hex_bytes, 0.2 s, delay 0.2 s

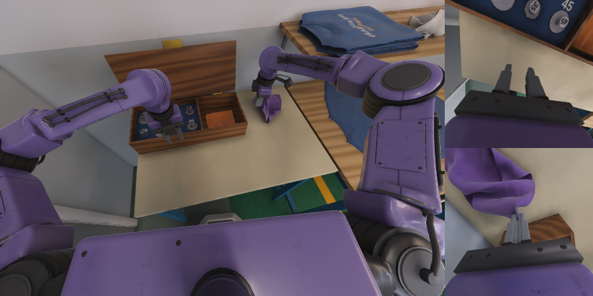R 167 501 532, -2 100 9, -4 9 -100, 2. L -169 443 298, 0 100 0, 92 0 38, 32. Base. Head -6 60. Camera 608, 0 87 50, 100 0 0

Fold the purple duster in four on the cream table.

7F98C46FF80A8126C2FFF800800800800800800A9D800800800800800
